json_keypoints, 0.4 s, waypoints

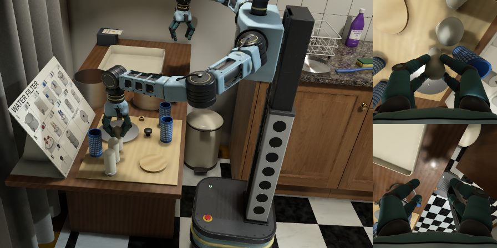R 379 -296 1041, 0 1 -100, -87 -49 0, 55, tips 18 -36 131, 19 36 131, -19 36 131, -19 -36 131. L 520 378 900, 0 0 -100, 92 39 0, 16, tips 19 16 130, 19 -16 131, -19 -16 131, -19 16 131. Base. Camera 193 1479 1681, 6 -84 -54, -99 -12 7
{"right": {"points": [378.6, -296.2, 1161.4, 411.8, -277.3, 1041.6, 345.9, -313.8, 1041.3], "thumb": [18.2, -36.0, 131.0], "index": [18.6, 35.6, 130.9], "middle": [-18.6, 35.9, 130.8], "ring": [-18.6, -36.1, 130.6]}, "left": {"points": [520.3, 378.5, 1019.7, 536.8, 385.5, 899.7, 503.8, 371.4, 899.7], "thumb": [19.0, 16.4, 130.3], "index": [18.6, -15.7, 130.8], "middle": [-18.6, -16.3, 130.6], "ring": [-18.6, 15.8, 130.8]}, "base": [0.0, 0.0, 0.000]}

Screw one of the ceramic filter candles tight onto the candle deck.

{"right": {"points": [378.2, -296.3, 1161.6, 411.6, -277.2, 1041.9, 345.5, -313.8, 1041.4], "thumb": [18.5, -35.3, 130.8], "middle": [-18.6, 35.5, 130.9], "ring": [-18.6, -36.4, 130.6]}, "left": {"points": [518.1, 313.7, 1072.0, 526.8, 319.4, 952.0, 509.5, 308.0, 952.0], "thumb": [19.0, 7.3, 127.2], "index": [18.6, -0.5, 124.7], "middle": [-18.6, -2.2, 124.5], "ring": [-18.6, 0.7, 124.7]}, "base": [0.0, 0.2, 0.000]}
